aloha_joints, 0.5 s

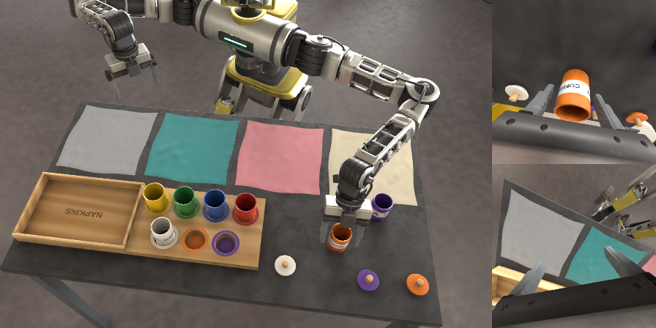R joints 100 55 -75 123 108 -106 11, 341 -200 172, 0 0 -100, -87 50 0, 110. L joints 106 92 -109 107 74 -70 41, 414 498 44, 35 15 -93, -40 92 0, 74. Torso joints 304. Base. Camera 902 507 1003, -49 -29 -82, -51 86 0
[1.851, 1.610, -1.911, 1.863, 1.294, -1.215, 0.721, 0.68, 1.742, 0.956, -1.302, 2.143, 1.881, -1.852, 0.193, 1.00, 0.304, 0.000, 0.000, 0.000]

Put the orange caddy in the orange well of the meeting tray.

[1.843, 1.605, -1.915, 1.857, 1.291, -1.200, 0.723, 0.57, 1.742, 0.956, -1.302, 2.143, 1.881, -1.852, 0.193, 1.00, 0.304, 0.000, 0.000, 0.000]
